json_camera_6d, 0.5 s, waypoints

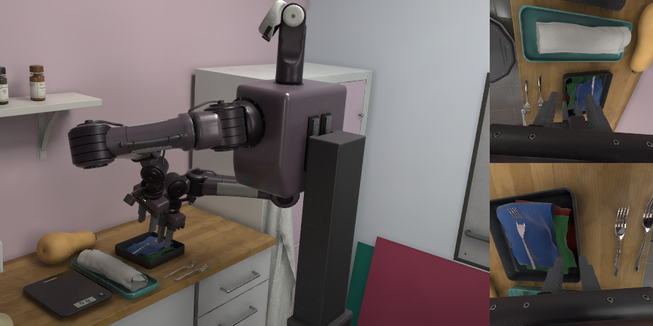R -266 257 1760, -21 90 38, 76 40 -52, 22. L -294 181 1613, -21 78 59, -72 -53 45, 40. Base. Camera 1708, 6 -96 -27
{"right": {"position": [-0.266, 0.257, 1.760], "rotation": [0.620, -0.180, 0.764, 0.755, 0.401, -0.518], "gripper": 0.022}, "left": {"position": [-0.294, 0.181, 1.613], "rotation": [-0.664, 0.330, -0.671, -0.718, -0.533, 0.448], "gripper": 0.040}, "base": [0.000, 0.000, 0.000]}

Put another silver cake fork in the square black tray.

{"right": {"position": [-0.227, 0.278, 1.727], "rotation": [0.640, -0.170, 0.749, 0.745, 0.376, -0.551], "gripper": 0.022}, "left": {"position": [-0.294, 0.181, 1.613], "rotation": [-0.664, 0.329, -0.671, -0.717, -0.534, 0.448], "gripper": 0.040}, "base": [0.000, 0.000, 0.000]}
